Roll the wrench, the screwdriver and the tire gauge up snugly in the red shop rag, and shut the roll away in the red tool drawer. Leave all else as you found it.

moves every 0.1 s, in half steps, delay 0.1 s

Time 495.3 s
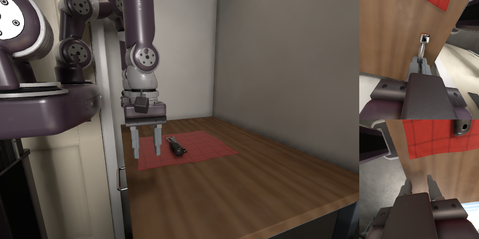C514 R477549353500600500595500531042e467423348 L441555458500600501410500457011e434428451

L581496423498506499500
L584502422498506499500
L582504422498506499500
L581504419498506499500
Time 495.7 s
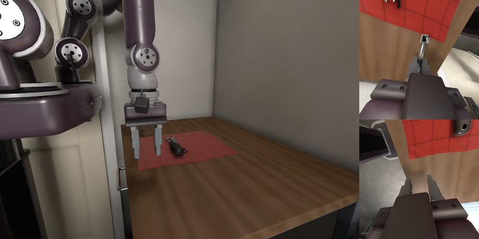C514 R477549353500600500595500531042e467423348 L458551445499600501408500460011e446425439

L583502420499506497500
L584498421499506497500
L584498421498506499500
L586498421498506499500
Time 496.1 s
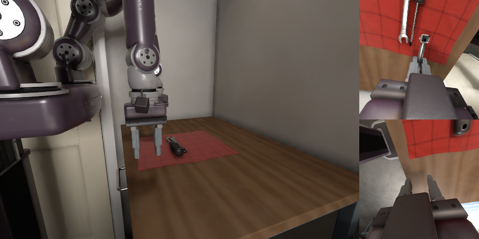C514 R477549353500600500595500531042e467423348 L475552429499600501407500464011e455428426

L578506429498506499500
L566520441496506498500
L544534459
L521544479499502497500
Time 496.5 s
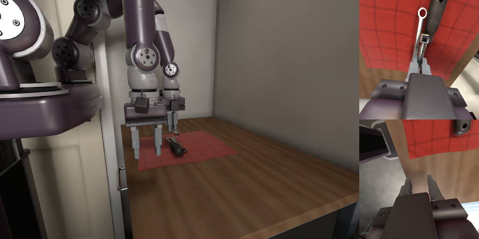C514 R477549353500600500595500531042e467423348 L491554415499600501405499468011e462433416

L505542494
L498532499
L497516501
hold
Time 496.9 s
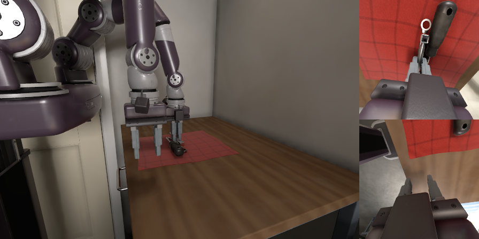C514 R477549353500600500595500531042e467423348 L494562412500600500405500469011e467441414

L498500499
hold
hold
L497498501500500500511
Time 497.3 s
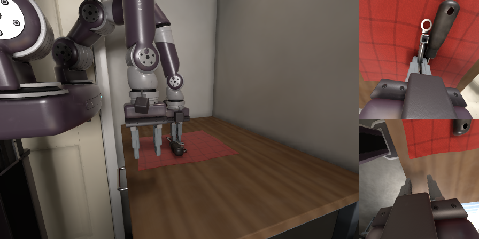C514 R477549353500600500595500531042e467423348 L494563412500600500405500469011e467441414

hold
hold
hold
L498484499
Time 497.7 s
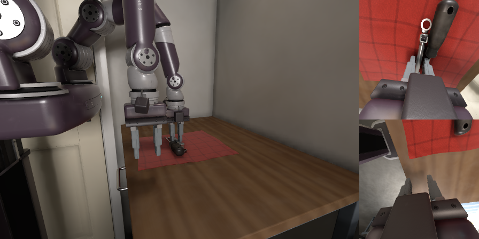C514 R477549353500600500595500531042e467423348 L494563412500600500405500469022e467441414

L498460499
L480442504500500500520
L450442512
L423460518
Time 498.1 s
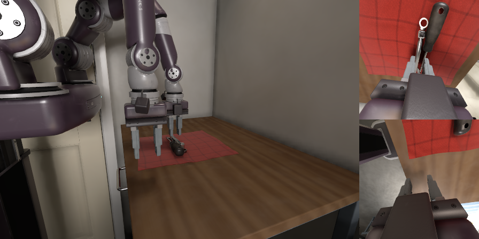C514 R477549353500600500595500531042e467423348 L492555413500600500405500469037e463435415

L404484525
R492502512e503502512 L394502527
R483508532 L391506528
R471516551 L394508527
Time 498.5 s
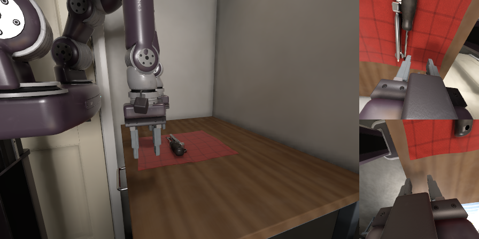C514 R476549355500600500595500531042e467423349 L472552418500600500405500469042e455427418

R462524566 L394508527
R464534561 L407518522
R477544540 L434534517
R489546519 L463546509
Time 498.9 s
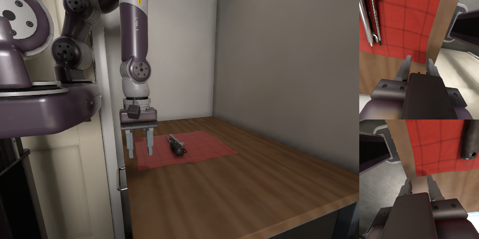C514 R469556367500600499595500531042e465428362 L452555423500600500405500469042e452427423

R499540506 L484546501
R502530501 L496538498
R499520497 L499524497
R496514498 L498514499
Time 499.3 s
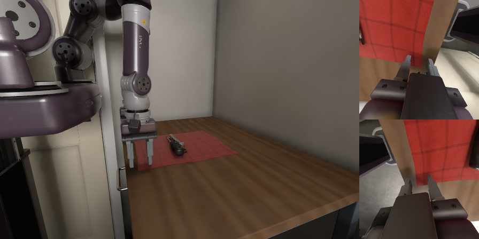C514 R469564368500600500595500531042e466437366 L449564424500600500405500469042e458437425

R496512498 L498512499
R498508499 L498510499
R498508499
hold
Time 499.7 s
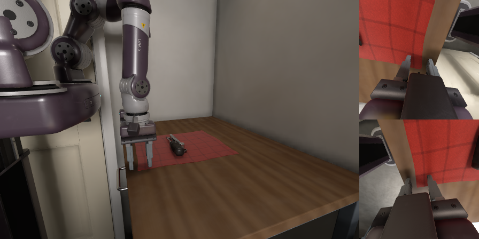C514 R469565368501600500595499531042e466438367 L449565423501600500405501469043e459439425

hold
hold
R500500500500500500500 L502500501500500500500
hold
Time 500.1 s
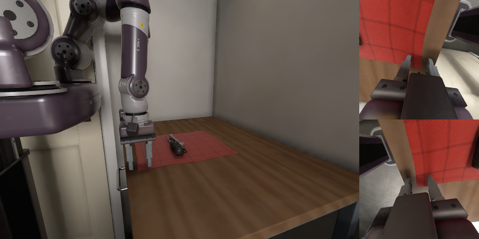C514 R468565368501600500595499531042e466438367 L449565423501600501405501469042e459439425

R502502501500500500500 L502500501500500500500
hold
R502502501500500500500 L500500500500500500500
hold
